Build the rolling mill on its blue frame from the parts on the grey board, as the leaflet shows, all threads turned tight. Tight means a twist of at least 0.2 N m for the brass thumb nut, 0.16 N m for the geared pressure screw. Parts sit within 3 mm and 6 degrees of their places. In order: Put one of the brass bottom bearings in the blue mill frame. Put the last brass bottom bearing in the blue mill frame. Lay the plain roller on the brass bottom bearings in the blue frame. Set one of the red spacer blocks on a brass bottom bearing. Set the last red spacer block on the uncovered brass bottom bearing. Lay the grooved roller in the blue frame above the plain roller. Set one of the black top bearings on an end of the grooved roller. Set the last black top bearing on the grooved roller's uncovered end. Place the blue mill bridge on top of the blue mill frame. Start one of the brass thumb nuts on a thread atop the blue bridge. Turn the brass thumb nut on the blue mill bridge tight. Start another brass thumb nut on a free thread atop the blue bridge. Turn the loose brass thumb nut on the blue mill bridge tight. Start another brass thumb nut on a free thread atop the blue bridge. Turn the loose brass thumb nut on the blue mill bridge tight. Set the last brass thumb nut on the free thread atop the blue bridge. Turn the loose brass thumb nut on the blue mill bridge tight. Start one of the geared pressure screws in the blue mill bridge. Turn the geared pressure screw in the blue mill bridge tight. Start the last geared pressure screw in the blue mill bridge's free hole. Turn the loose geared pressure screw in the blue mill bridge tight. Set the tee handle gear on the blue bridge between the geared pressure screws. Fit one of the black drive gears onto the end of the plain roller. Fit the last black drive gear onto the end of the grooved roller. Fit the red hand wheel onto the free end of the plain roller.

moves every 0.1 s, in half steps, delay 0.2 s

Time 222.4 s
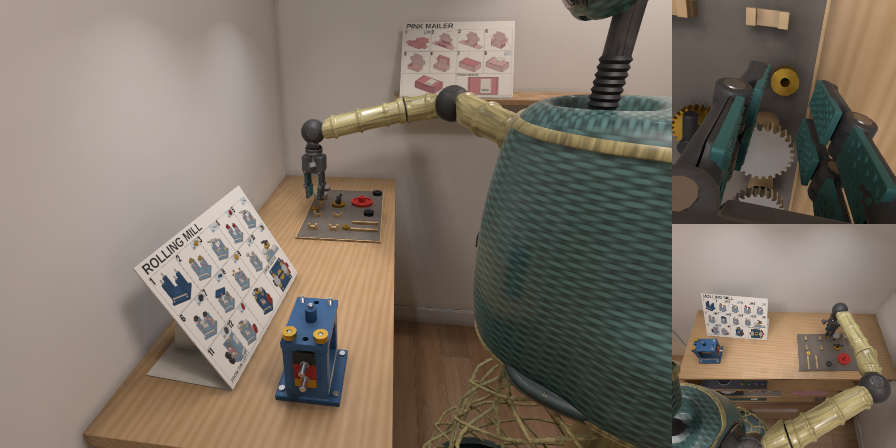C526 R479636594500600500405500531032e597554583

hold
R501510498500502500497
R501522498
R500532500e495522502
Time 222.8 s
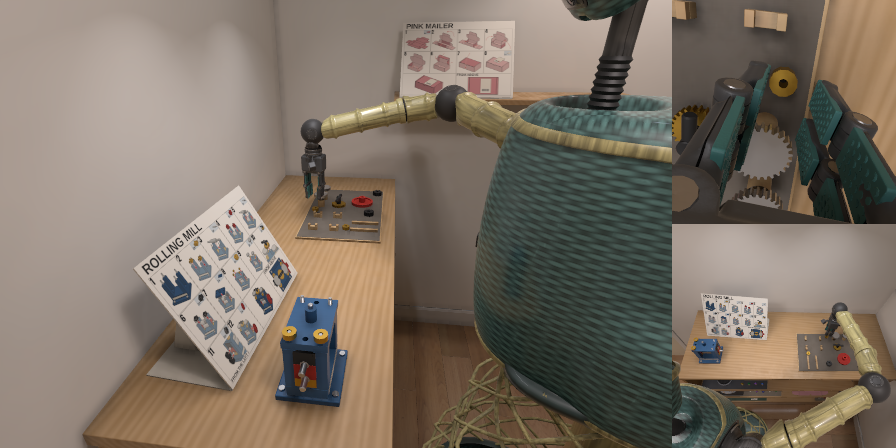C526 R479638594500600500405500532029e596554583

R498536499500502500500
R500540500
R500538500
R501532498
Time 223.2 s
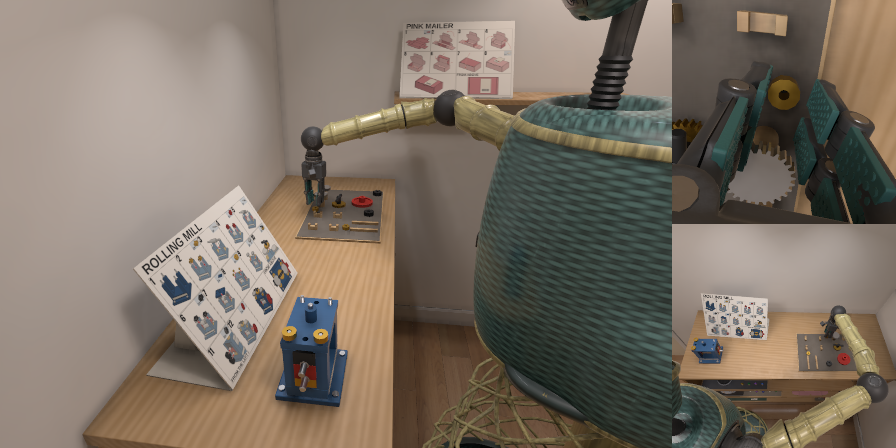C526 R479645594500600500406500533029e595558583

R501524498
hold
R498502499
R499498497500500500484
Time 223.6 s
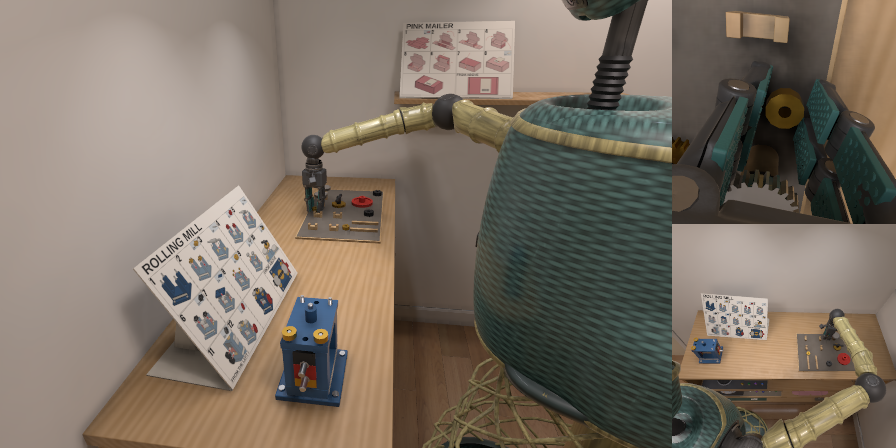C526 R479651595500600500406500533029e595560583

hold
hold
hold
hold
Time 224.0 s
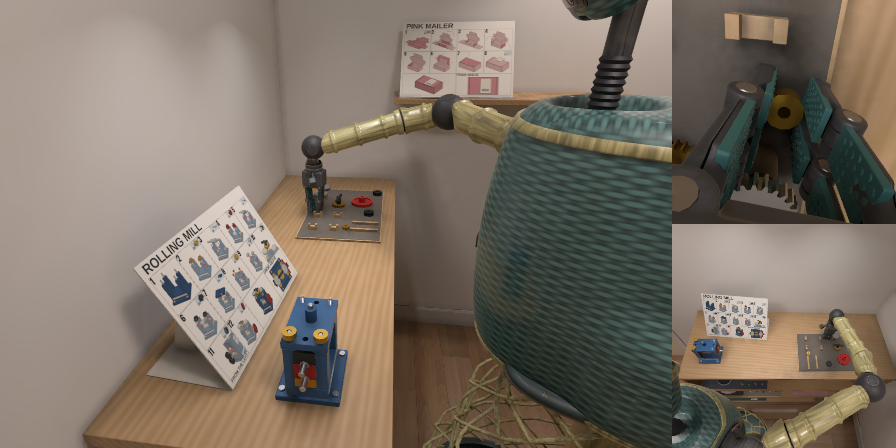C526 R479650594500600500405500533021e595560583

hold
R500486500
R500468500
R499444497
R500426496
R500424487500496500500
